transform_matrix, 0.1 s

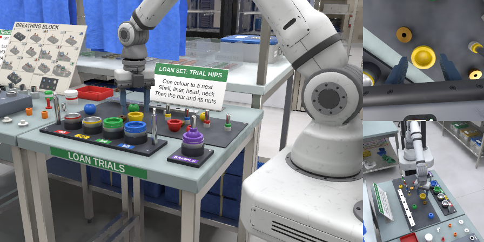R 616 18 48, 0 0 -100, -51 -86 0, 59. Camera -105 752 359, 57 -76 -32, -80 -60 2
matrix: 0.862 -0.507 0.003 0.616 -0.507 -0.862 -0.001 0.018 0.003 0.000 -1.000 0.048; gripper: 0.059

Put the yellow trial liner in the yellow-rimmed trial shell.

matrix: 0.862 -0.508 0.005 0.615 -0.508 -0.862 -0.002 0.018 0.005 -0.001 -1.000 0.041
